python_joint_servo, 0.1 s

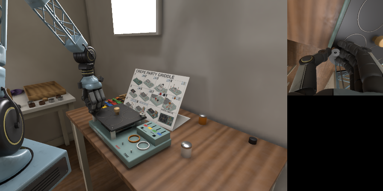R joints -39 23 -31 123 14 40 100, 558 101 122, -4 -5 -100, -19 -98 5, 23, tips 0 -23 176, 30 16 176, 0 24 179, -30 14 176. Torso joints 469. Base. Camera -105 -478 484, 87 36 -34, 38 -93 -3
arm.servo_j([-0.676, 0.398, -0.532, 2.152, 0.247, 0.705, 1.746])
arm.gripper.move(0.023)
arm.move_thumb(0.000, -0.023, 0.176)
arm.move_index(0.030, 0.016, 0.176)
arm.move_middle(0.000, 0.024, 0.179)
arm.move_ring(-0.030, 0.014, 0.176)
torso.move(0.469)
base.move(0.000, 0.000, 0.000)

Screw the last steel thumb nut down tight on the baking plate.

arm.servo_j([-0.736, 0.423, -0.624, 2.144, 0.339, 0.737, 2.087])
arm.gripper.move(0.008)
arm.move_thumb(0.000, -0.014, 0.173)
arm.move_middle(0.000, 0.013, 0.176)
